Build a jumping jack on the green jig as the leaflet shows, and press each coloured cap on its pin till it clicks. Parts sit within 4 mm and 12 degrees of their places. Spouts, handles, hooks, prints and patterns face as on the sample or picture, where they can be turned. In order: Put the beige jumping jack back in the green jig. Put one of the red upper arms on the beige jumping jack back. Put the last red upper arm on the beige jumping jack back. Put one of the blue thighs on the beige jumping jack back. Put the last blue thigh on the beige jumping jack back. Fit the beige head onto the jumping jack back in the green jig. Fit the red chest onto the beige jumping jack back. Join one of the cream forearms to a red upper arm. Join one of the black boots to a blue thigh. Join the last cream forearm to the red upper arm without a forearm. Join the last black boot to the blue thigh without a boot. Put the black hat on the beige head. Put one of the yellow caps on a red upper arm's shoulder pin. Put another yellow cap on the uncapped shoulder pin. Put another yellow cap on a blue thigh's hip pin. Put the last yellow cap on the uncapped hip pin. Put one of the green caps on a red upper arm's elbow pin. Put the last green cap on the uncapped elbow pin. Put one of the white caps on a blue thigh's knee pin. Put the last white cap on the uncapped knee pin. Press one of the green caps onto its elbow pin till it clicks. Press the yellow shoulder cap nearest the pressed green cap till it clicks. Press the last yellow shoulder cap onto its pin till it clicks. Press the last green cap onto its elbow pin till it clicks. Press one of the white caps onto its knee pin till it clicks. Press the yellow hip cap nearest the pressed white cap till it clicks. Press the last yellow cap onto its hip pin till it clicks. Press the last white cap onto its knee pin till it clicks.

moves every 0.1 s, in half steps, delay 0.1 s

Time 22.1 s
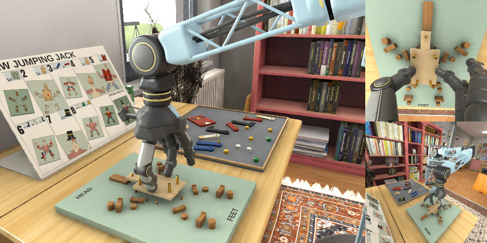C521 R486589399500600501547500588046t500463676i530601674m500533678r470600674e588486355

R503520502
R502514501e501502498
R502508501e501500498
Re501498498
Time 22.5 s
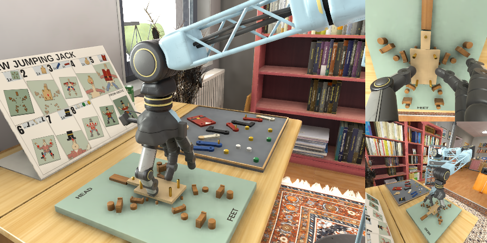C521 R487592399500600501547500588046t500463676i530601674m500533678r470600674e588488355

R500502500
hold
hold
R500506500
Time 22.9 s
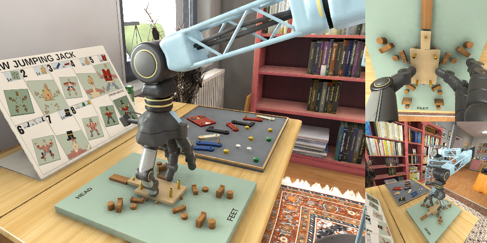C521 R487592399500600501547500588046t500463676i530601674m500533678r470600674e588488354

R500508500
hold
R500504500
hold
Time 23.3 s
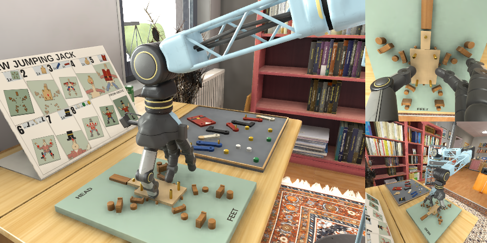C521 R487593399500600501547500588046t500463676i530601674m500533678r470600674e588489355

hold
Rt500504499i500501499m500494498r500502499
R500500500t500501500i500511493m500499499r500512494
Rt500497500i500516490m500504500r500520488
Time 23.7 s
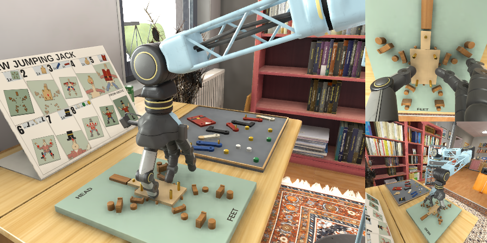C521 R487593399500600501547500588046t500463676i530602673m500533678r470601673e588489355

R500496500t500495500i500516489m500506500r500518488
R502478501i500514489m500506500r500513489
R500460500m500504500r500507494
R500450500i500506495r500505496e507464497
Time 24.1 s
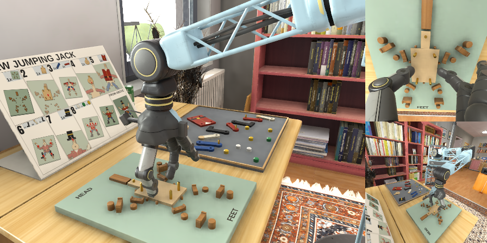C521 R487590399500600501547500588055t500460676i530621660m500538678r470621661e588488354

R499456502e506468499
R499474502e507480497
Re503488500
R500502500
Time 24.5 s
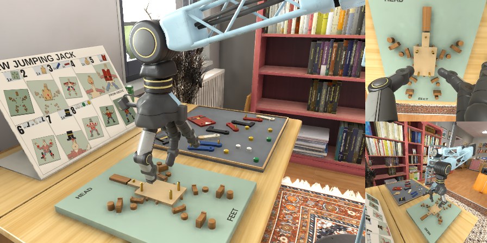C521 R487582399500600501547500588057t500459676i530625657m500539678r470623658e589483354

hold
hold
Rt500492503m500507502
Rt500476505m500524504
Rt500459503m500540502
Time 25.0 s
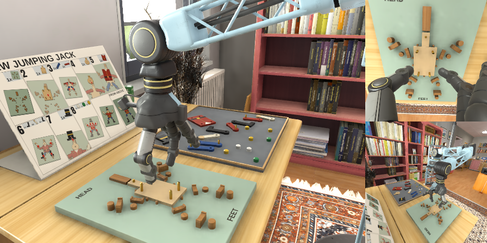C521 R487582399500600501547500588065t500455677i530625657m500543679r470623658e589483354

Rt500457498m500541499
Rt500472496m500529496
Rt500486496
Rt500491497
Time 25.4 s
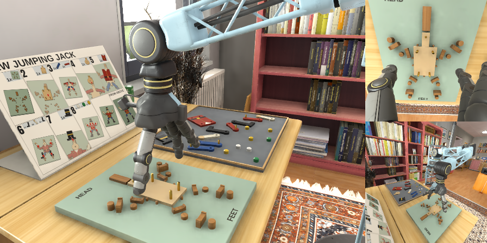C521 R487582399500600501547500588152t500413678i530625657m500588679r470623658e589483354

Rt500494498
R502502501t500499499m500499500
R506502512500502500500t500505500m500495500
R513502524500504500500t500508500m500492500
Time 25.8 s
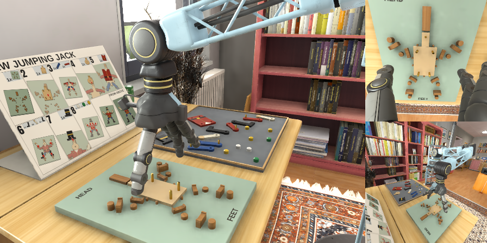C521 R487582399500600501547500588153t500409676i530625657m500589678r470623658e589483354

R521502539500508500500t500510499m500490499
R529502553500512500500t500510499m500490499
R537504566501514498500t500509499m500490499e502484501
R541504576501516498500t500507500m500490500e497488505
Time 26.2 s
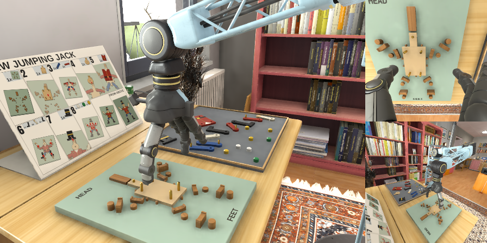C521 R492582408499600500553500585132t500421676i530625657m500576678r470623658e589481354

R544504580500516500500t500506500m500490500e495486507
R545502581500516500500t500507500m500489500e494482508
R544502580501516498500t500507500m500489500e489486512
R544502580501516498500t500508499m500489500e488486514
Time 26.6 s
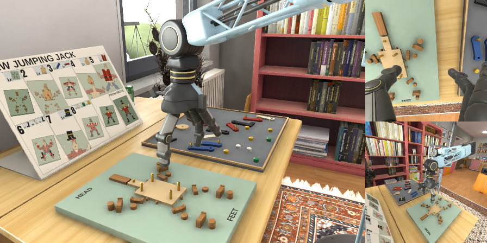C521 R501583424500600500562500578112t500428676i530625657m500563678r470623658e588479355

R544504580501518498500t500508499m500489500e488486514
R544502580500518500500t500508500m500488500e486484517
R544504580500516500500t500508500m500488495e480488520
R544506580501516498500t500509500m500488490e480488520
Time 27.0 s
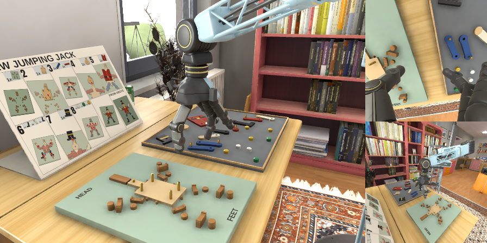C521 R510583440499600500571500570090t500437676i530625657m500549678r470623658e585478359

R544506580501516498500t500510500m500489486e478488524
R544506580501518498500t500510500m500490487e476490527
R544506580500518500500t500509498m500491492e474492530
R544506580500516500500t500510493m500490496e471494534
